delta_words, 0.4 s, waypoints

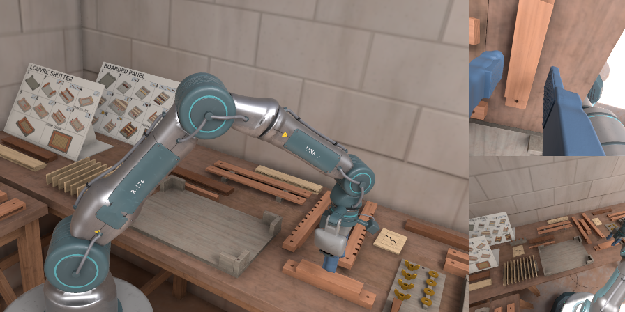R 305 669 874, -1 100 -1, -49 -1 -87, 52. Base. Camera 761, 4 42 91, 99 -10 0

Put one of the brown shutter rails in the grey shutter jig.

R down 22 near 1
